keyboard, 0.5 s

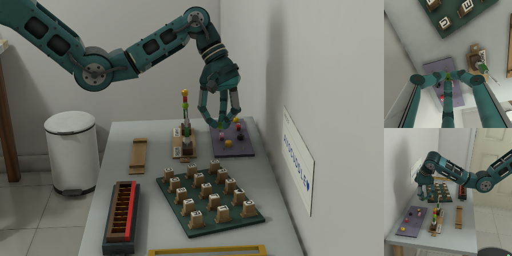R 55 510 1211, 0 100 0, -72 0 69, 12, tips 0 -14 153, 12 7 152, -13 7 153. Base. Camera 601, -1 40 92, 100 3 0

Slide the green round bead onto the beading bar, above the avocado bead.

> a61 r52 w8 q13 x12 thumb 0 2 -1 index -2 -1 -1
